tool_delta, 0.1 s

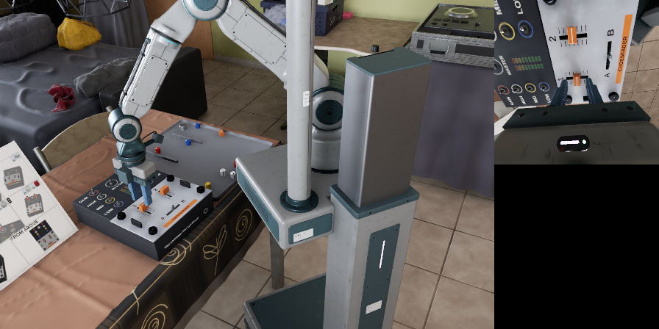R -325 723 939, -1 100 0, 83 1 -56, 35. Base. Camera 842, -3 56 83, 100 6 0

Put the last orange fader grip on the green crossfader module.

R520495478500500503500
